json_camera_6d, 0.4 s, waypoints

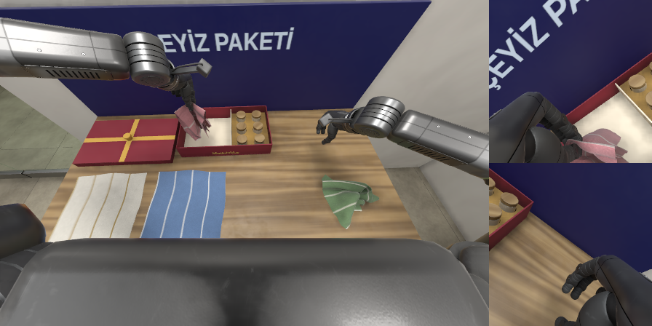R 281 -96 584, 0 49 87, 0 -87 49, 31, tips 15 24 124, 24 70 125, 6 70 125, -10 40 66, -21 39 59. L -174 -191 534, 0 49 87, 4 87 -49, 0, tips 14 -37 125, 21 -50 125, 6 -49 127, -10 -43 56, -22 -42 51. Base. Head 0 60. Camera 615, 0 -49 -87
{"right": {"position": [0.281, -0.096, 0.584], "rotation": [-1.000, 0.002, -0.004, -0.004, -0.873, 0.487], "gripper": 0.031, "thumb": [0.015, 0.024, 0.124], "index": [0.024, 0.070, 0.125], "middle": [0.006, 0.070, 0.125], "ring": [-0.010, 0.040, 0.066], "little": [-0.021, 0.039, 0.059]}, "left": {"position": [-0.174, -0.191, 0.534], "rotation": [0.999, -0.034, 0.020, 0.039, 0.873, -0.487], "gripper": 0.000, "thumb": [0.014, -0.037, 0.125], "index": [0.021, -0.050, 0.125], "middle": [0.006, -0.049, 0.127], "ring": [-0.010, -0.043, 0.056], "little": [-0.022, -0.042, 0.051]}, "base": [0.000, 0.000, 0.000], "head": [0.000, 1.046]}

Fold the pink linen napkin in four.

{"right": {"position": [0.281, -0.097, 0.584], "rotation": [-1.000, 0.003, -0.004, -0.004, -0.873, 0.488], "gripper": 0.031, "thumb": [0.015, 0.024, 0.124], "index": [0.024, 0.069, 0.125], "middle": [0.006, 0.070, 0.125], "ring": [-0.010, 0.040, 0.066], "little": [-0.021, 0.039, 0.059]}, "left": {"position": [-0.174, -0.191, 0.534], "rotation": [0.999, -0.034, 0.019, 0.039, 0.872, -0.487], "gripper": 0.000, "thumb": [0.019, -0.069, 0.110], "index": [0.020, -0.036, 0.120], "middle": [0.005, -0.033, 0.117], "ring": [-0.010, -0.043, 0.056], "little": [-0.021, -0.041, 0.052]}, "base": [0.000, 0.000, 0.000], "head": [0.000, 1.046]}
